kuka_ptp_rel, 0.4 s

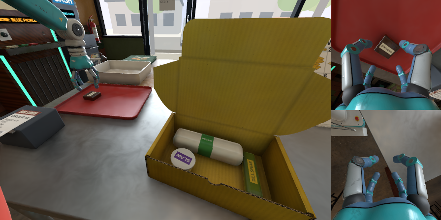R joints 67 81 -73 138 -105 70 -61, 352 -271 174, 20 9 -98, 71 -70 8, 46, tips 0 -30 123, 29 0 123, 0 29 123, -30 0 123. L joints 70 82 -109 63 -59 55 -95, 411 653 72, -1 1 -100, 20 -98 -1, 79, tips 0 46 123, 46 0 123, 0 -46 123, -46 0 123. Torso joints 490. Base. Head 34 34. Camera 150 49 302, 69 46 -56, 56 -83 0

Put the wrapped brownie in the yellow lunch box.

R: PTP_REL {A1 -0.04, A2 0.09, A3 0.01, A4 0.03, A5 0.00, A6 -0.06, A7 -0.05}
R: GRIP(46.2)
L: PTP_REL {A1 -5.94, A2 -5.24, A3 1.12, A4 -5.56, A5 2.75, A6 -3.44, A7 2.58}
L: GRIP(78.7)
L: SET_index({index_x -1.7, index_y 0.0, index_z 0.0})
L: SET_middle({middle_x 0.0, middle_y 1.3, middle_z 0.0})
L: SET_ring({ring_x 1.7, ring_y 0.0, ring_z 0.0})
